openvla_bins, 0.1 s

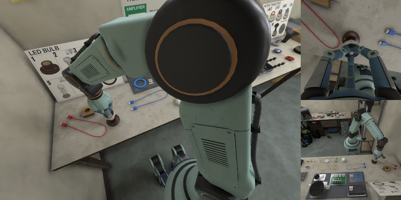R -211 62 552, 0 56 83, 98 -15 10, 10, tips 0 -11 147, 12 7 147, -12 7 147. Base. Head -23 56. Camera 587, 0 -56 -83

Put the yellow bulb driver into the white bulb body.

128 128 128 128 128 128 31 128 128 128 128 128 128 128 128 128 128 128 128 128 128
